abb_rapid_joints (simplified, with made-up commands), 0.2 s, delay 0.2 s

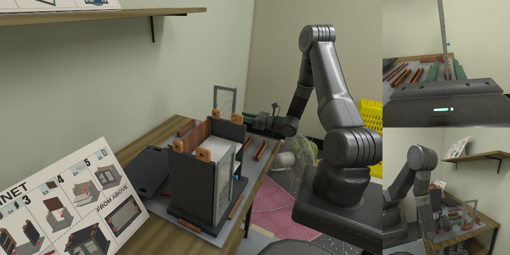R joints 57 58 107 123 82 13, 493 -260 117, 100 -1 1, -1 -100 0, 36. Torso joints 439. Base. Camera 179 752 614, 46 -75 -48, -86 -51 -2
MoveAbsJ [56.8,57.7,107.2,122.8,82.1,12.8], v10, fine, tool0;
g_MoveTo 36.1;
Set_torso [439.3];
Set_base [0.0,0.0,0.0];

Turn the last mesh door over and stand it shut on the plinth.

MoveAbsJ [54.7,57.5,106.3,125.2,80.5,12.9], v80, fine, tool0;
Set_base [0.1,0.1,0.0];
